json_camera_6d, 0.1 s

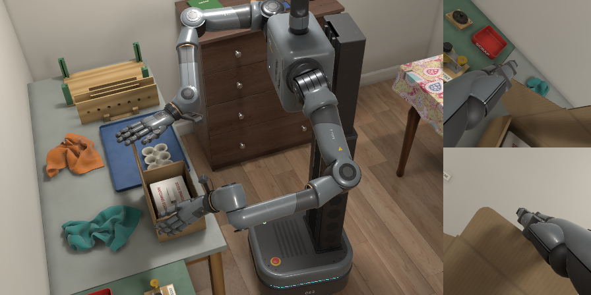R -245 6 1690, -39 88 28, -69 -7 -72, 29, tips 58 103 74, 33 143 97, 6 153 101, -22 144 97. L -141 160 1593, -52 -29 80, 56 -83 6, 28, tips 58 -103 74, 33 -143 96, 6 -153 102, -22 -144 97. Base. Camera 1456, -6 -73 -68
{"right": {"position": [-0.245, 0.006, 1.690], "rotation": [0.615, 0.474, -0.630, -0.685, -0.074, -0.724], "gripper": 0.029, "thumb": [0.058, 0.103, 0.074], "index": [0.033, 0.143, 0.097], "middle": [0.006, 0.153, 0.101], "ring": [-0.022, 0.144, 0.097]}, "left": {"position": [-0.141, 0.160, 1.593], "rotation": [-0.642, -0.484, -0.594, 0.561, -0.825, 0.065], "gripper": 0.028, "thumb": [0.058, -0.103, 0.074], "index": [0.033, -0.143, 0.096], "middle": [0.006, -0.153, 0.102], "ring": [-0.022, -0.144, 0.097]}, "base": [0.000, 0.000, 0.000]}

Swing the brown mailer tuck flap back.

{"right": {"position": [-0.237, 0.014, 1.699], "rotation": [0.615, 0.474, -0.630, -0.685, -0.074, -0.724], "gripper": 0.028, "thumb": [0.058, 0.103, 0.074], "index": [0.034, 0.142, 0.097], "middle": [0.006, 0.153, 0.101], "ring": [-0.022, 0.144, 0.098]}, "left": {"position": [-0.141, 0.160, 1.593], "rotation": [-0.642, -0.484, -0.594, 0.561, -0.825, 0.065], "gripper": 0.028, "thumb": [0.057, -0.103, 0.074], "index": [0.033, -0.143, 0.096], "middle": [0.006, -0.153, 0.102], "ring": [-0.022, -0.144, 0.097]}, "base": [0.000, 0.000, 0.000]}
